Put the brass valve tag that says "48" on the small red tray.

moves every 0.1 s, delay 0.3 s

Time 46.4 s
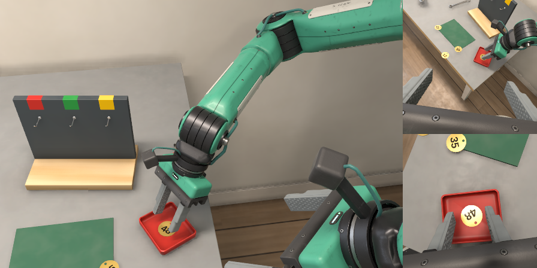C543 R484681379465589472438500579046e550633475 L519609320443567548564500577110e569633227

R507476506
R505487504
hold
hold
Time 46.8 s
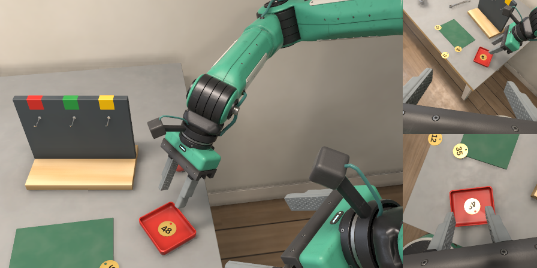C543 R487667382465589472438500579046e549627479 L519609320443567548564500577110e569633227

hold
hold
hold
hold
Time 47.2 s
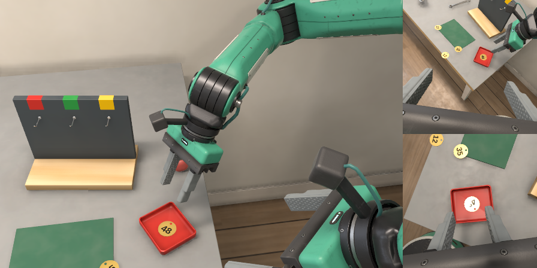C543 R488665382465589472438500578046e550625480 L519609320443567548564500577110e569633227

hold
hold
hold
hold
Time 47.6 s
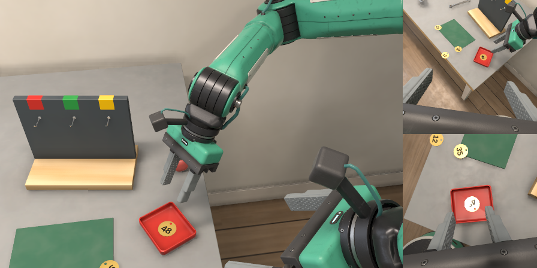C543 R488665382465589472438500578046e550625480 L519609320443567548564500577110e569633227

hold
hold
hold
hold
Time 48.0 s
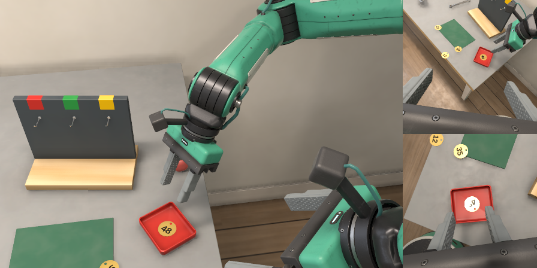C543 R488665382465589472438500578046e550625480 L519609320443567548564500577110e569633227

done
